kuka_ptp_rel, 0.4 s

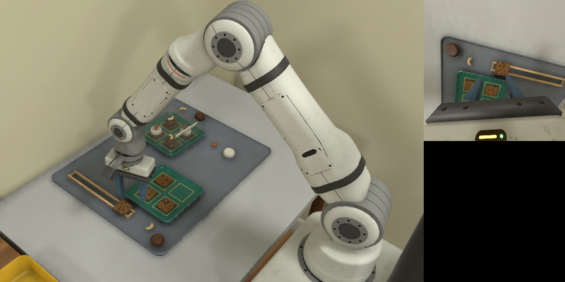R joints -13 39 107 0 34 82, 562 116 870, -1 0 -100, 93 36 -1, 51. Torso joints 526. Base. Camera -72 684 1774, 44 -62 -65, -78 -63 7

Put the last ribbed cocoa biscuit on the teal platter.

PTP_REL {A1 -1.18, A2 1.83, A3 -3.24, A4 0.02, A5 1.47, A6 13.73}
